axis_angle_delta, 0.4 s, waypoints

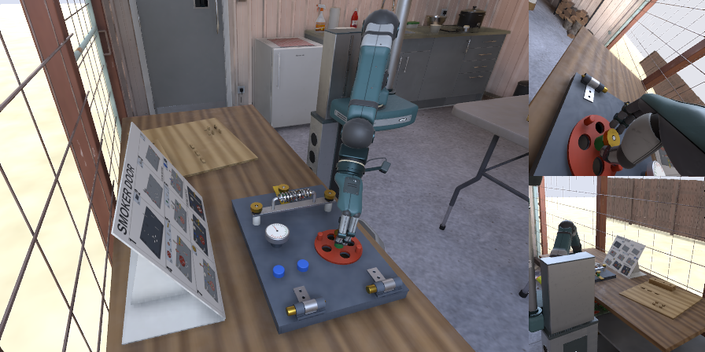R 620 -434 70, 2 -16 -99, 86 -50 10, 31, tips 16 24 124, 24 70 125, 6 69 125. Base. Camera 1093 -794 581, -80 28 -53, 32 95 1

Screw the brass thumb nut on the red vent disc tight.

position: 0.1 0.2 -0.1; rotation: -0.51 0.41 0.76 26.5; gripper: 2.4; thumb: 0.0 0.2 0.0; index: 0.0 -0.4 0.0; middle: 0.0 -0.4 0.0
base: 0.0 0.0 0.0
